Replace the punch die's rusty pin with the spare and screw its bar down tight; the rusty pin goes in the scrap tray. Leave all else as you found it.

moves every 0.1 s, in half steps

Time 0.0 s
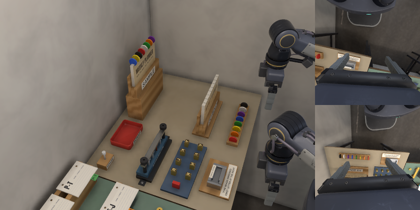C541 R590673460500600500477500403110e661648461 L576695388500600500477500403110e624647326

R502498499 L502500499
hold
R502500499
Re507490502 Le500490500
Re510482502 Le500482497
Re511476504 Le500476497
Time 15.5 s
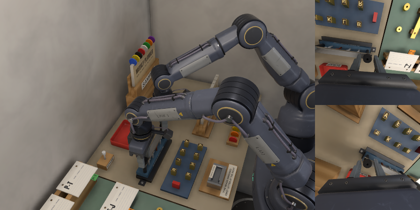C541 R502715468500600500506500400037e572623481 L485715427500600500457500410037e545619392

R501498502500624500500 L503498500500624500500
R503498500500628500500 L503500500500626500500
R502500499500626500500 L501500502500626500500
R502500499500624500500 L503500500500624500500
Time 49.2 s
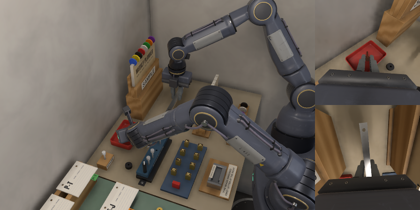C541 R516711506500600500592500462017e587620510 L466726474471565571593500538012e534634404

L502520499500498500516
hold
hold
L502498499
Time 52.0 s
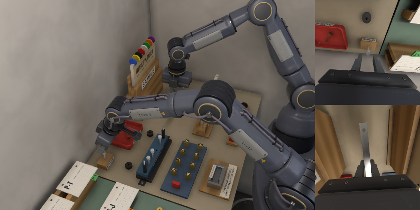C541 R516711506500600500592500462017e587620510 L447717444464592514462500407032e536633409

hold
hold
hold
L502504499
L502512499
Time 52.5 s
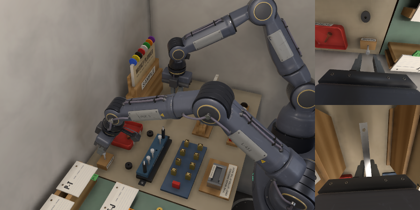C541 R516711506500600500592500462017e587620510 L446717444464592515462500408032e536633408

L504524499
L504528499
L503524500
L502518499
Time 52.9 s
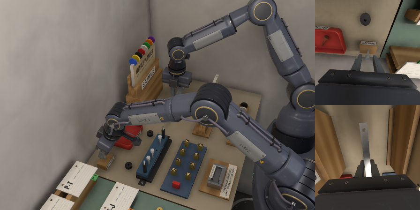C541 R516711506500600500592500462017e587620510 L447723444464592515462500408032e534635409

hold
L502502499
hold
L502498499500500500468
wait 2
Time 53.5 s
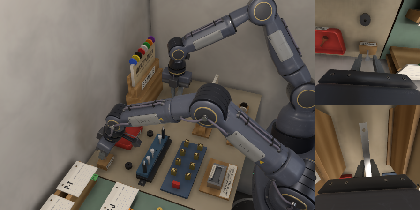C541 R516711506500600500592500462017e587620510 L447724444464592515462500408032e534636409

hold
hold
hold
hold
hold
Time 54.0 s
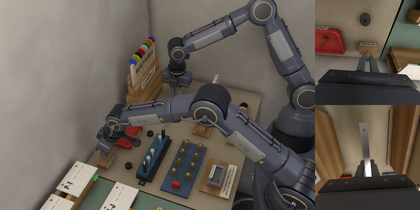C541 R516711506500600500592500462017e587620510 L447724444464592515462500408012e534636409

L503490500
L503478500
L502460499
L502444499
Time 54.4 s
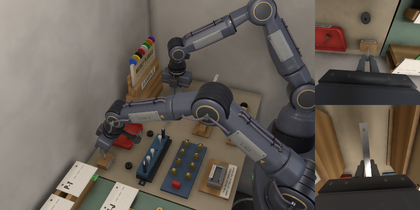C541 R516711506500600500592500462017e587620510 L447720444464592515462500408012e535634408

L513442500
L530452502
L552468507
L574486512
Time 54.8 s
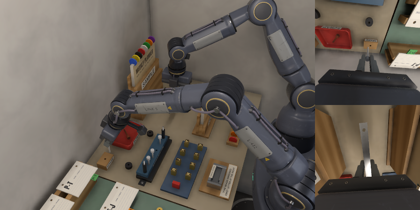C541 R516711506500600500592500462017e587620510 L454710445464592515462500408012e541627407

L589496515
L597498515
L594498514e558460508
L594498514e558464508
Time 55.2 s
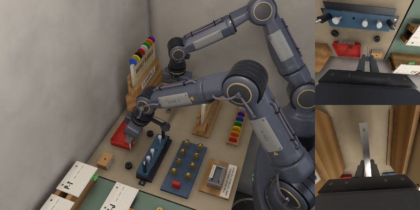C541 R516711506500600500592500462017e587620510 L473710448464592515462500408012e553617407

L591498514e556470506
L594498514e557472503
L584502512e549478504
L564508510e535486505
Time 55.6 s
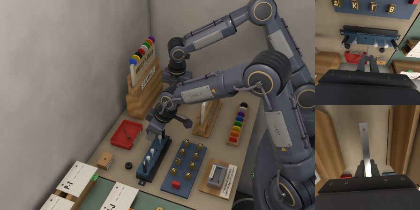C541 R516711506500600500592500462017e587620510 L491710451464592515462500408012e565611408

L541516506e518496509
L520522502e502504512
L506522498e490508510
L502518499e489508509
